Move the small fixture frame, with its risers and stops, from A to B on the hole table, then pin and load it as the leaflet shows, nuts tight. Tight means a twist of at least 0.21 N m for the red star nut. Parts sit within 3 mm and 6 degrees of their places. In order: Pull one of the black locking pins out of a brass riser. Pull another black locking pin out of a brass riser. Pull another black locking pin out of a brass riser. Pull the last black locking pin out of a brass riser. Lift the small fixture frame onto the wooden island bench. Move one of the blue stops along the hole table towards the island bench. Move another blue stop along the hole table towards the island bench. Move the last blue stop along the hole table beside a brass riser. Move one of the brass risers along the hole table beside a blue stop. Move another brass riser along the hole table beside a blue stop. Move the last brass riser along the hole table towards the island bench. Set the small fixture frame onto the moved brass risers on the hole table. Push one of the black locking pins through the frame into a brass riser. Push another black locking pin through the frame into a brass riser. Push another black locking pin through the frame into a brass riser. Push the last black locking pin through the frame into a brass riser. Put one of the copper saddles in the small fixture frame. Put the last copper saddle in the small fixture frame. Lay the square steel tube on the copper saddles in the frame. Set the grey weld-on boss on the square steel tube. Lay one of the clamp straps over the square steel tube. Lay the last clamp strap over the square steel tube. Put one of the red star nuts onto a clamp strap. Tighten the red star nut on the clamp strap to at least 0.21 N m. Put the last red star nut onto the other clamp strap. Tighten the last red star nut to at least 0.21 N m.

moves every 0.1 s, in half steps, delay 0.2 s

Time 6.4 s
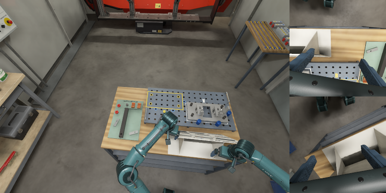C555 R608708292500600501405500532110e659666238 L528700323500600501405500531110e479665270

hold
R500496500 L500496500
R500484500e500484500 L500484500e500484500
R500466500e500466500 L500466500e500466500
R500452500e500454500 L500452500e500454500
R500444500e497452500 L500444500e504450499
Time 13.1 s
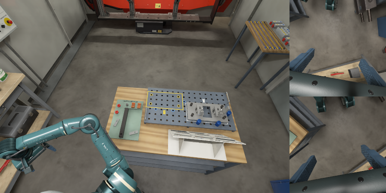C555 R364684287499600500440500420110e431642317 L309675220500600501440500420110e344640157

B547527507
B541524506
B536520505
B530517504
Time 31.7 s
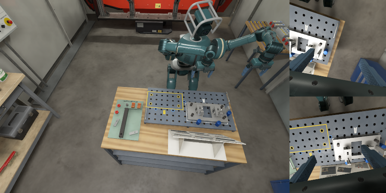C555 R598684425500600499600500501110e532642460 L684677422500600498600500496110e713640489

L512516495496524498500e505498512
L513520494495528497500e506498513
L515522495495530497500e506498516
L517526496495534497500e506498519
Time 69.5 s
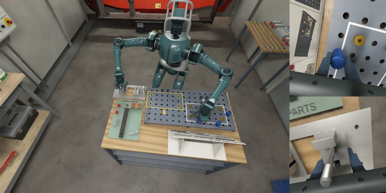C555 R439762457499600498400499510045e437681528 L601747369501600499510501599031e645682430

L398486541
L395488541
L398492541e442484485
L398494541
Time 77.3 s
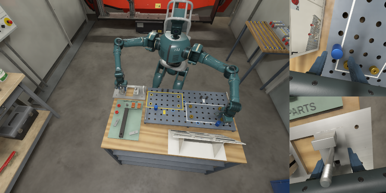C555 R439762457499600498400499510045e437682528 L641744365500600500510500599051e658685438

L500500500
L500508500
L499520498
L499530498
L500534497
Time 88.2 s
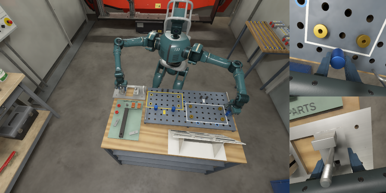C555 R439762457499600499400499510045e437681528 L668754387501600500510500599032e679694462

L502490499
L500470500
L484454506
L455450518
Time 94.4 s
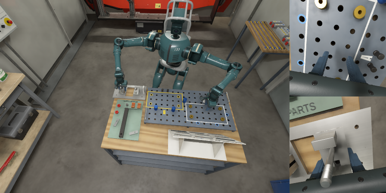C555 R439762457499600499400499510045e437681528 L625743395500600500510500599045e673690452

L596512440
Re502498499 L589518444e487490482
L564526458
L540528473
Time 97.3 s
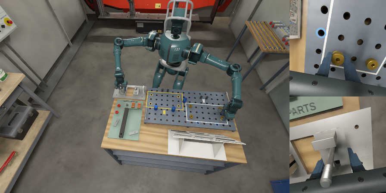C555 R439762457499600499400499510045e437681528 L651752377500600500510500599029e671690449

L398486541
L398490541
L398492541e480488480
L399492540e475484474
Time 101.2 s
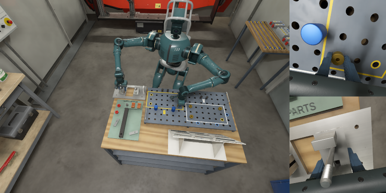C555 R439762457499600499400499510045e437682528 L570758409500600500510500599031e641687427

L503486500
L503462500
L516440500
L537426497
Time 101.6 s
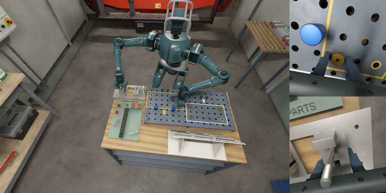C555 R439762457499600499400499510045e437681528 L570758409500600500510500599040e641686428

L566432493
L587454491
L603480490500500500503e576506551
L606496490
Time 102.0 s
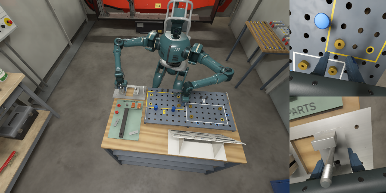C555 R439762457499600499400499510045e437681528 L577744408500600499510501599040e649683432

L607502489
L607504489
L607502489
L607504492
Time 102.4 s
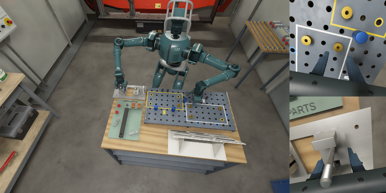C555 R439762457499600499400499510045e437681528 L599742406500600499510501599043e665686443

L608504491500500497503
L607506489
L607506489
L606508490500500500500
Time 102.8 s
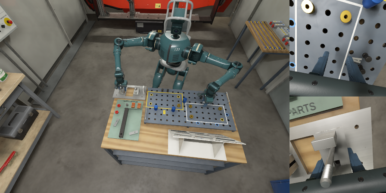C555 R439762457499600499400499510045e437681528 L621743404500600500510500599046e676691456

L606512490e519522547
L604518489e516520537
L586524492e511514528
L557530496e506506516
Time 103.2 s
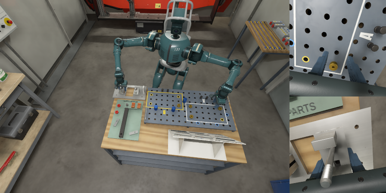C555 R439762457499600499400499510045e437681528 L644745402500600500510500599046e682695467

L531526497e504504510
hold
hold
hold
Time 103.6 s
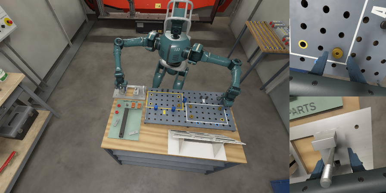C555 R439762457499600499400499510045e437682528 L657750401500600500510500599046e683697471

hold
hold
L498502501
hold
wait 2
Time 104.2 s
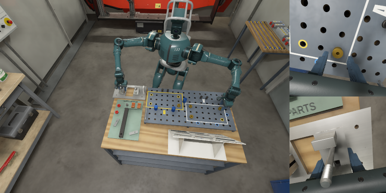C555 R439762457499600499400499510045e437682528 L657750401501600500510500599046e683697471

L502516499
L503532500
L503540500
L501534502
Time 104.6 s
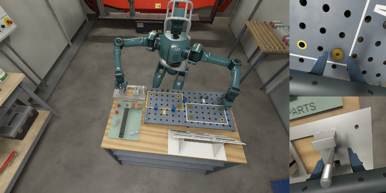C555 R439762457499600499400499510045e437681528 L657753401501600500510500599046e683697471

L500520500
L500508500
hold
L500500500500500500460
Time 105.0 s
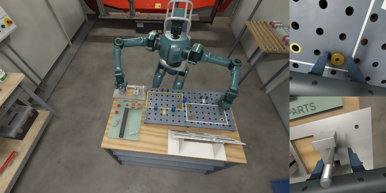C555 R439762457499600499400499510045e437682528 L657758401501600500510500599046e683697471

L500500500500500500460
L500500500500500500460
L501500502500500500464
hold
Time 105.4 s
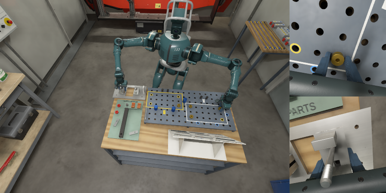C555 R439762457499600499400499510045e437682528 L657758401501600500510500599031e683697471

hold
L500496500
L498478501
L490460504
L459454517
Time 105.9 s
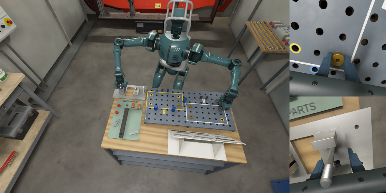C555 R439762457499600499400499510045e437682528 L657758401501600500510500599029e683697471

L427458529
L408464537
L401472538
L399478540
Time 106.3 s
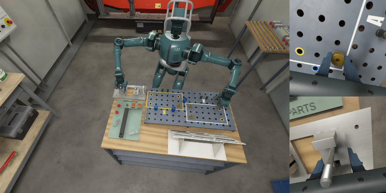C555 R439762457499600499400499510045e437682528 L649750404501600500510500599029e683697471

L398480541
L396482542
L395484541
L398486541
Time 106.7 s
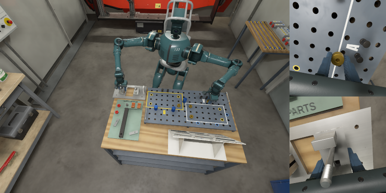C555 R439762457499600499400499510045e437682528 L628745412501600500510500599029e681694465

Re502500499 L396486542e459472438
L396488542e449468433
L395492541e438464429
L396502542e427466428
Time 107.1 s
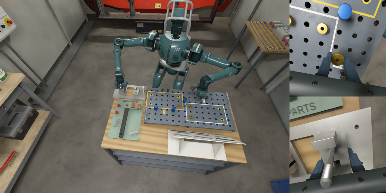C555 R439762457499600499400499510045e437682528 L606742421501600500510500599029e674690453

L397508539e416466430
L405524537
L418538534
L449544520
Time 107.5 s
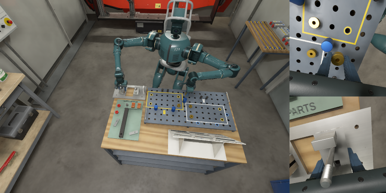C555 R439762457499600499400499510045e437682528 L584742429501600499510500599029e659683438

L477542507
L496538501
L502530499
L502518499
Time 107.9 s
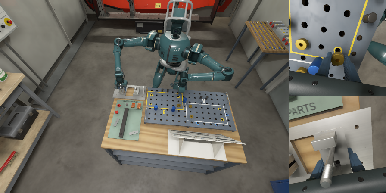C555 R439762457499600499400499510045e437682528 L572750434501600500510500599029e646683430

hold
hold
hold
L501500502
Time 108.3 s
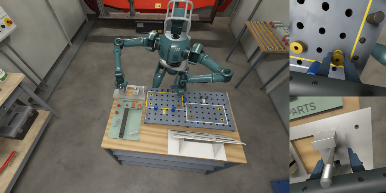C555 R439762457499600499400499510045e437682528 L572754434500600500510500599029e646685430

L500504503
hold
L500504500
L500504500
L500506500
hold
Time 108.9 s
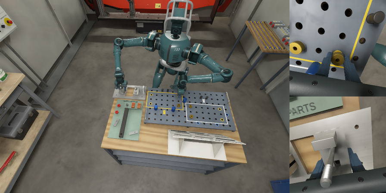C555 R439762457499600499400499510045e437682528 L572755434500600499510500599029e646685430

hold
hold
L501510502
L501518502
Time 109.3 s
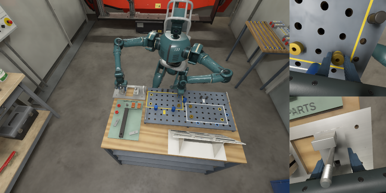C555 R439762457499600499400499510045e437682528 L572756434501600500510500599029e646686430

L501514502
hold
hold
L500502500500500500511
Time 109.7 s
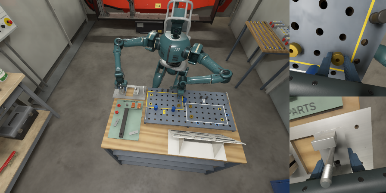C555 R439762457499600499400499510045e437682528 L572758434500600499510500599029e645687429

hold
hold
hold
L502486499
L503462497e508478506
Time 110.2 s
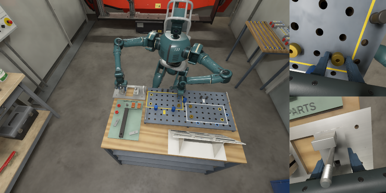C555 R439762457499600499400499510045e437682528 L572759434501600500510500599040e645687429

L508442482
L517432456
L528438428500500500503
L536458410
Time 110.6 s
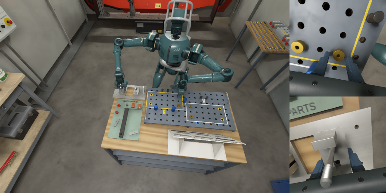C555 R439762457499600499400499510045e437682528 L573752433500600499510501599040e647683431

L540478402
L540492399
L540502399500500500503e504500502
L541508398
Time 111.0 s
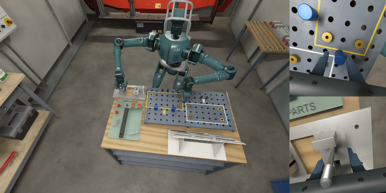C555 R439762457499600499400499510045e437682528 L580743416500600500510500599043e652682434

L540512399
L538520401497500500500
L530526418
L521534448
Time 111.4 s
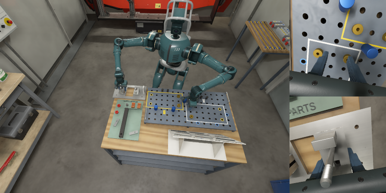C555 R439762457499600499400499510045e437682528 L588744395500600501510499599046e652683434

L510530475
L505516490
hold
hold
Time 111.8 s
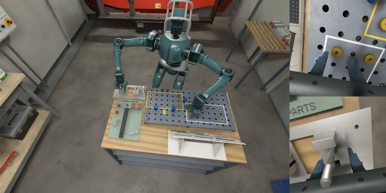C555 R439762457499600499400499510045e437682528 L592750382500600500510500599046e649685431

hold
L498518501
L498534501
L500540500
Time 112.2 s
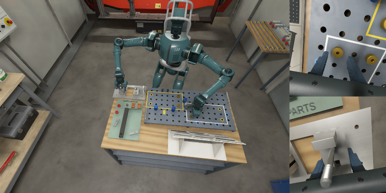C555 R439762457499600499400499510045e437682528 L593750382500600499510501599046e649686431

L500534500
L500522500
hold
hold
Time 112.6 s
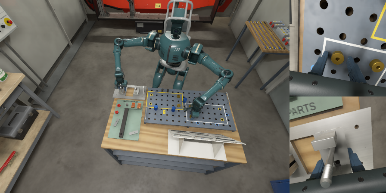C555 R439762457499600499400499510045e437682528 L592758382500600500510500599046e648688431

L500498500500500500460
L500498500500500500460
L500500500500500500460
L501500502500500500466
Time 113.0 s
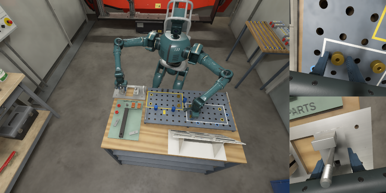C555 R439762457499600499400499510045e437682528 L592758382500600500510500599038e648688431

hold
hold
L500496500
L500478500
L494454502
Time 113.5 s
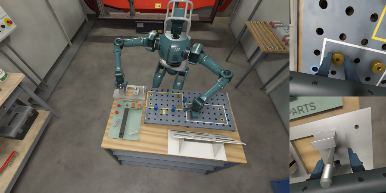C555 R439762457499600499400499510045e437682528 L592758382501600500510500599029e648688431

L471438512e489472496
L443434523
L417444532
L405460537
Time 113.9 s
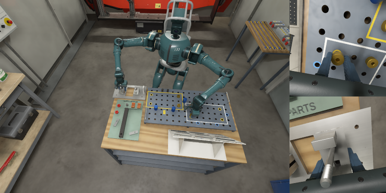C555 R439762457499600499400499510045e437682528 L590751383500600499510501599029e648686431

L398474541
L396480542
L395488544e422482480
L394492542
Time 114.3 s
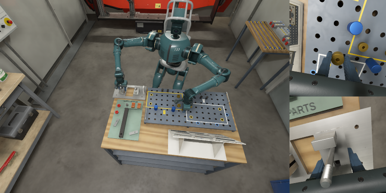C555 R439762457499600499400499510045e437682528 L571741390501600499510500599029e637681427

L395494541
L395496544
L392500543
L394504542
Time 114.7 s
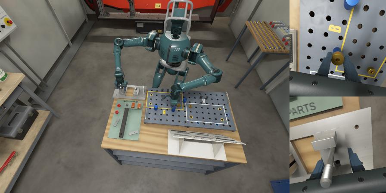C555 R439762457499600499400499510045e437682528 L549740399501600500510500599029e620678423

L396508542
L396512542
L402526540e404508520
L414538532e413518522
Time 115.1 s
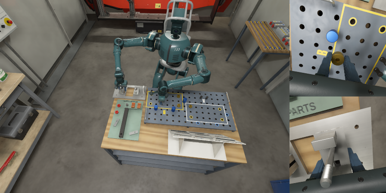C555 R439762457499600499400499510045e437682528 L526740408501600500510500599029e600679423

L440544523
L472544511
L494538502
L500532500
